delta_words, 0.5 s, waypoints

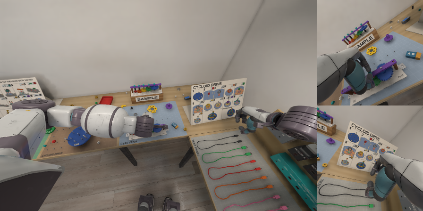R 425 497 280, 0 100 0, 14 0 99, 11, tips 24 36 133, 26 80 135, 9 54 93. L -61 635 350, 0 100 1, 15 1 -99, 0, tips 25 -43 134, 27 -70 136, 9 -56 79. Base. Head 9 50. Camera 710, 0 76 64, 100 0 0

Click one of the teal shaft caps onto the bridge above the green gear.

R right 0 open 1t500500500i500500500m500500500 L down 7t501486493i503514492m500500501 B500500500
